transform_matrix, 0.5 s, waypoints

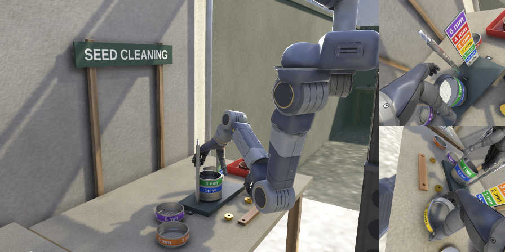R 308 -175 24, 0 1 -100, 58 82 1, 96, tips 15 -10 123, 22 107 124, 4 102 126, -12 100 122, -28 104 102. L 451 -12 137, 1 1 -100, -96 27 -1, 96, tips 15 20 120, 21 -114 119, 4 -112 122, -13 -112 118, -28 -110 98. Base. Camera -139 1008 561, 55 -81 -21, -83 -56 0
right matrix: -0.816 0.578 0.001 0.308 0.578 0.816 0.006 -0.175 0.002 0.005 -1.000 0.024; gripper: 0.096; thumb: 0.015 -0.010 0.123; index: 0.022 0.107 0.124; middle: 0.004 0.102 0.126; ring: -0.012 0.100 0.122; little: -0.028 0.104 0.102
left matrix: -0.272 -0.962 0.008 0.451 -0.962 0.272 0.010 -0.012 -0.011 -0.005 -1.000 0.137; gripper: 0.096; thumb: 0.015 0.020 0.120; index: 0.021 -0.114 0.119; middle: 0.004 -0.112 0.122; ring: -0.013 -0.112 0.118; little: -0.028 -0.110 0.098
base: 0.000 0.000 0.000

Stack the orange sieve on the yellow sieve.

right matrix: -0.816 0.578 0.001 0.308 0.578 0.816 0.002 -0.176 0.001 0.002 -1.000 0.029; gripper: 0.084; thumb: 0.016 0.026 0.127; index: 0.020 0.087 0.129; middle: 0.005 0.090 0.126; ring: -0.012 0.095 0.122
left matrix: -0.273 -0.962 0.005 0.362 -0.962 0.273 0.011 0.021 -0.012 -0.002 -1.000 0.139; gripper: 0.095; thumb: 0.015 0.019 0.119; index: 0.021 -0.113 0.121; middle: 0.004 -0.113 0.122; ring: -0.013 -0.114 0.118; little: -0.027 -0.111 0.098
